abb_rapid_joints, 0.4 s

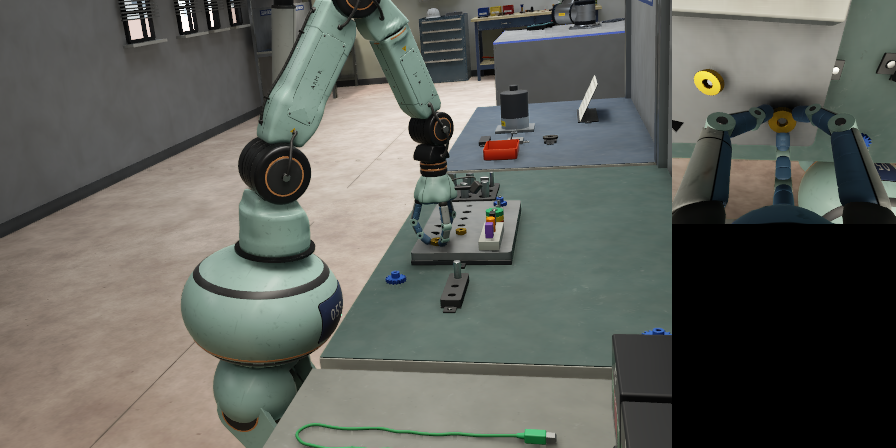R joints -40 19 132 -12 24 168, 257 228 27, -1 -1 -100, -47 -88 1, 28, tips 0 -23 147, 17 10 146, -21 11 146. Torso joints 282. Base. Camera 515 -1375 572, -28 92 -29, 96 26 -11
MoveAbsJ [-39.7,19.0,131.7,-11.7,24.4,168.3], vmax, fine, tool0;
g_MoveTo 27.7;
Set_thumb [0.0,-22.5,146.6];
Set_index [16.7,9.7,145.8];
Set_middle [-21.2,10.7,146.3];
Set_torso [281.5];
Set_base [0.0,0.0,0.0];

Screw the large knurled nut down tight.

MoveAbsJ [-39.9,18.8,132.0,-12.1,24.2,147.3], vmax, fine, tool0;
g_MoveTo 30.1;
Set_thumb [0.0,-25.1,146.7];
Set_index [18.7,10.9,145.9];
Set_middle [-23.1,11.9,146.5];
